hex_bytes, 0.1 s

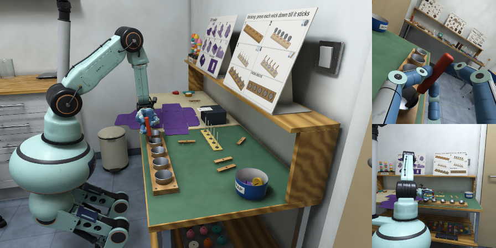R -162 391 957, 22 -4 -98, -98 1 -22, 26, tips 0 -11 147, 20 17 148, -23 13 148. Base. Camera 503, 0 38 93, 100 1 0

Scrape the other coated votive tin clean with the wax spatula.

7FE7C186B800800800EB1800800800800800800800800800800800800
